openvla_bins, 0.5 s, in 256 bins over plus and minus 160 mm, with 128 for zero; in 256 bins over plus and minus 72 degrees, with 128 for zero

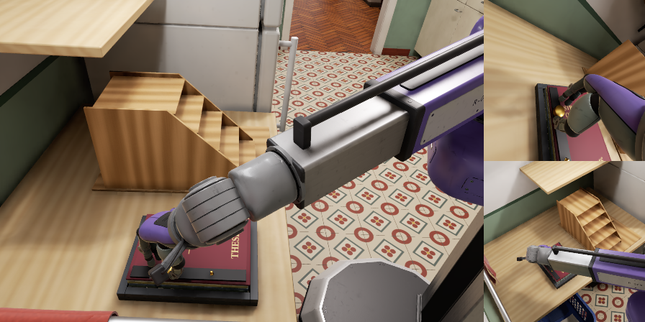R -134 178 590, -3 78 62, -78 -41 48, 31, tips 15 25 122, 24 71 123, 6 71 123, -9 31 79, -18 32 71. Base. Camera 576, 4 -79 -62

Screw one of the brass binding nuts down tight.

129 129 128 132 52 67 86 128 128 128 128 128 128 128 128 128 128 128 128 128 128 128 128 128 128
